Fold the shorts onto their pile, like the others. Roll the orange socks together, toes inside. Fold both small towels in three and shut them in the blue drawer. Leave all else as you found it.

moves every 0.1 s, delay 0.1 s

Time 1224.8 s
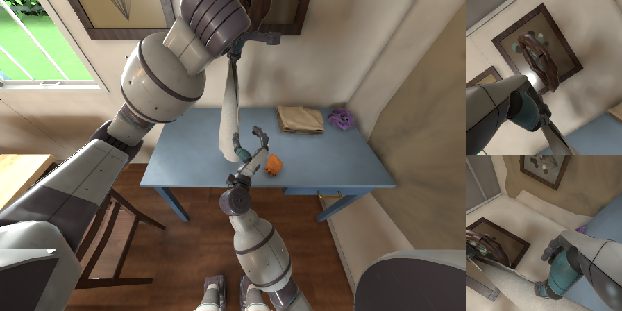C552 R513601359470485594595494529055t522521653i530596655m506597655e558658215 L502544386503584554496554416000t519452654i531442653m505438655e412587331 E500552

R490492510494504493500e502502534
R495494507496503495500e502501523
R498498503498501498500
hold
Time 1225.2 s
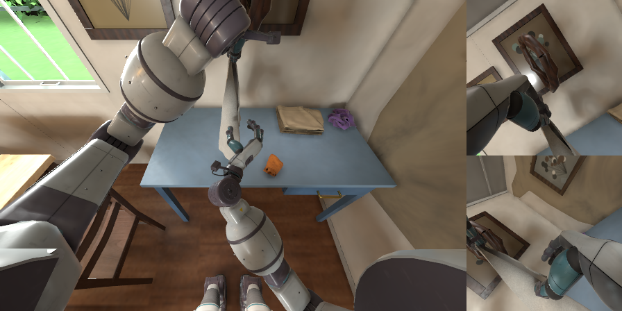C552 R508596363476495597596487524054t522521653i530595655m506596655e558659228 L502543386503584555496555416000t519452654i531442653m505438655e412587331 E500552

hold
hold
hold
hold
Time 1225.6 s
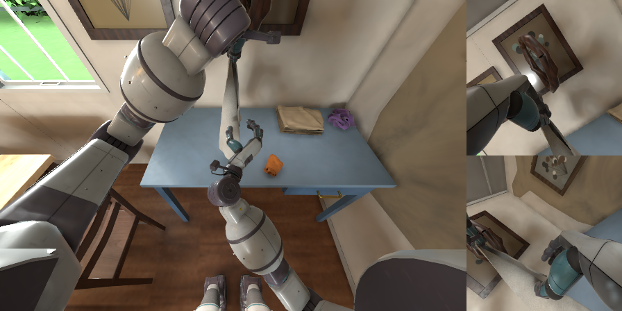C552 R508596363476496597596486523054t522521653i530595655m506596655e558659228 L502543386503584555496555416000t519452654i531442653m505438655e412587332 E500552

R501501501
R502503501
hold
hold
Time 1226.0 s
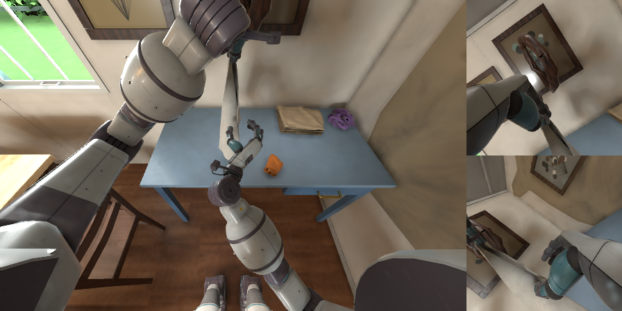C552 R508597363476496597596486523054t522521653i530595655m506596655e558659228 L502543386503584555496555416000t519452654i531442653m505438655e412587331 E500552

hold
R498498506t500501500m500499500e508499515
R497496511i500499500m500498500e515498529
R497495516t500502500i500498500m500499500e520497537
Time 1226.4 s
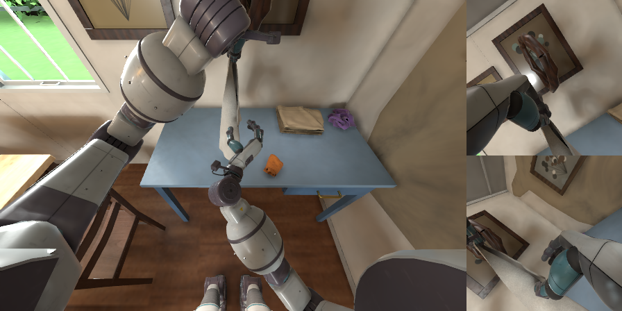C552 R508597364476496597596486523054t521521653i530595655m506595655e559659229 L502543386503584555496555416000t519452654i531442653m505438655e412587331 E500552

R498498516t500507499i500495499m500498499e519496534
R498499514t500502500i500498500m500498500e511497526
R498499511t500503500i500498500
R499500508t500499501i500500501m500500501
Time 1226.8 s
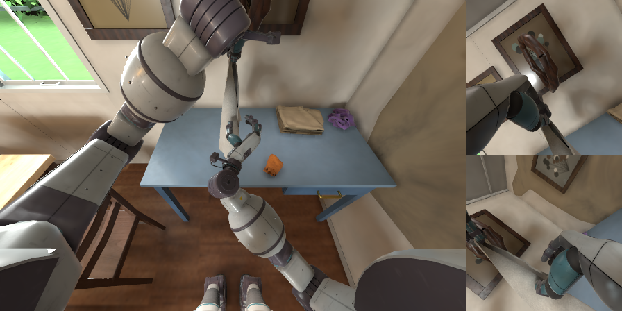C552 R507596369476496597596486523047t522525653i530591654m506593654e566657243 L502543386503584555496555416000t519452654i531442653m505438655e411587331 E500552

R501499506500500499500t500502500i500497500m500497500
R504500505t500501500i500499500m500499500
R505501504t500506499i500496499m500497499
R505500504t500502500i500497500m500497500e509498506
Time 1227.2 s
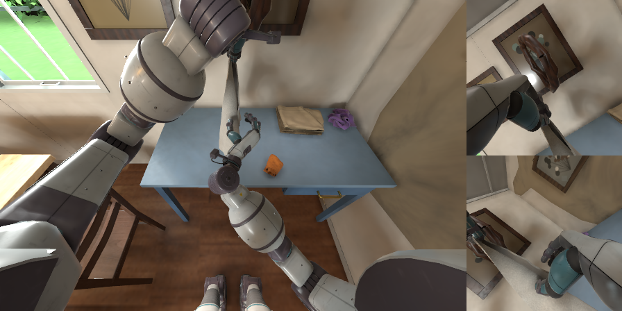C552 R508596373476497597596486523044t522526653i530590655m506591655e566657245 L502543386503584555496555416000t519452654i531442653m505438655e412587331 E500552

R505501503t500504500i500496500m500495500e513497509
R505500503i500497500e512497508
R504501503t500503500i500496500m500495500
R503500503t500503500i500496500m500495500
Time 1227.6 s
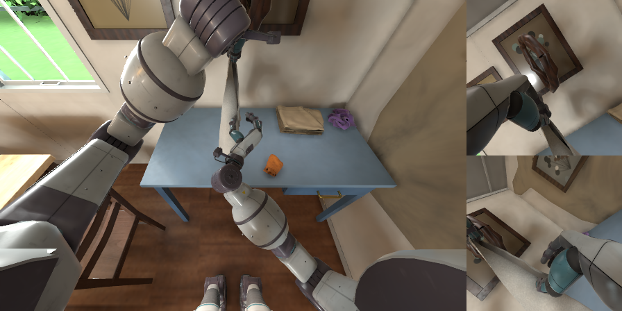C552 R509596374476496597596486523036t522530653i530586654m506587654e570656248 L502543386503584555496555416000t519452654i531442653m505438655e412587331 E500552

R503501502t500505500i500496500m500495500
R503501501t499503500i500496500m500495500
R502501501t499504500i500496500m500495500
R500501501t500503500i500496500m500495500
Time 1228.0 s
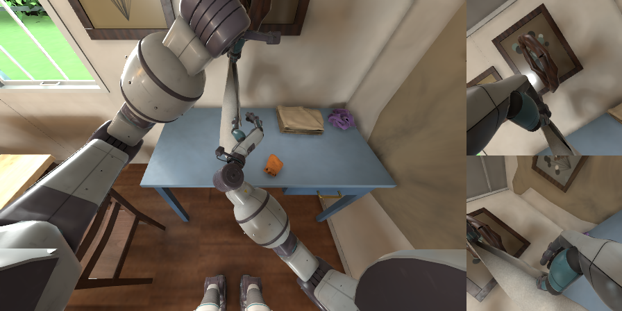C552 R511596375476497597596486523026t522534653i530581654m506581654e571656248 L502543386503584555496555416000t519452654i531442653m505438655e412587331 E500552

Rt500505500i500496500m500495500
R498500500i500496500m500495500
R498500500t500504500i500496500m500495500
R497500500t500504500i500496500m500495500
